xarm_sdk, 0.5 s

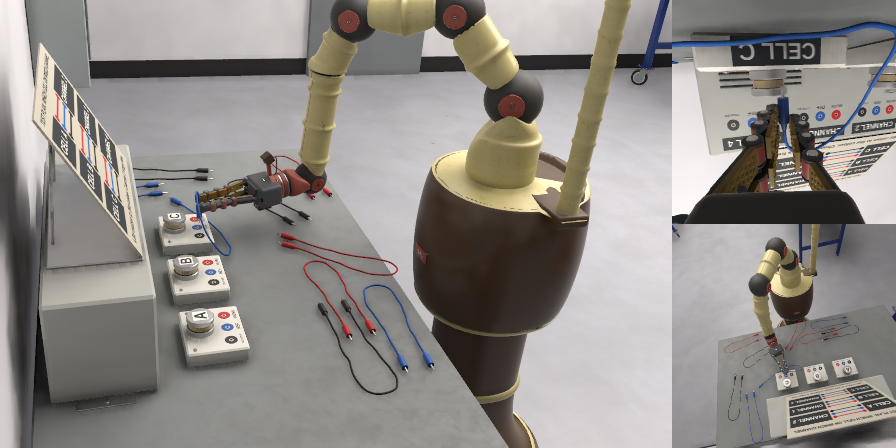R 680 -187 912, 97 22 -8, -22 97 -1, 11. Base. Camera 929 1382 1736, -30 -83 -48, -95 30 8
arm.set_servo_cartesian([679.6, -187.3, 911.5, -172.1, 85.4, -159.3])
arm.set_gripper_position(74)
base.move(0.0, 0.0, 0.0)

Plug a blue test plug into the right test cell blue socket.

arm.set_servo_cartesian([691.1, -190.4, 894.2, -194.1, 89.0, -181.2])
arm.set_gripper_position(0)
base.move(-0.1, 0.2, 0.0)
